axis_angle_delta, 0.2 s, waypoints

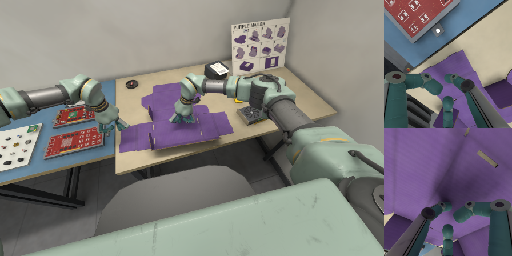R 561 -55 17, 1 26 -97, -100 1 -1, 10, tips 0 1 146, 16 10 109, -17 9 108. L 542 234 69, 0 -5 -100, 100 -3 0, 9, tips 0 0 147, 16 -10 108, -16 -9 108. Base. Head -13 55. Camera 93 -15 628, 55 -13 -82, -22 -98 0

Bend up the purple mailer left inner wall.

right position: -0.1 0.0 -1.1; rotation: -0.26 0.72 -0.65 0.5; gripper: 2.2; thumb: 0.0 -2.0 0.9; index: 0.0 0.0 0.0; middle: 0.0 0.0 0.0
left position: -1.5 3.2 -4.1; rotation: 1.00 0.04 -0.03 2.6; gripper: 1.0; index: 0.0 0.0 0.0; middle: 0.0 0.0 0.0
base: 0.0 0.0 0.0
head: 0.1 -0.1
